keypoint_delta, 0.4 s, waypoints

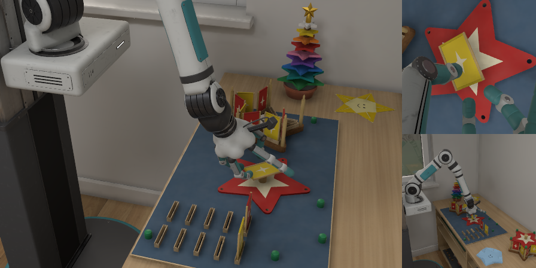R 124 704 958, 45 85 28, -72 53 -45, 39, tips 0 -27 147, 113 -37 129, 17 22 147, -17 23 147, -112 -37 130. Base. Camera 1561, 0 54 84, 100 0 0

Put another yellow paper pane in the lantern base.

R447526496537453499570458525t500507498i499500500m495494498r505494498l500500500
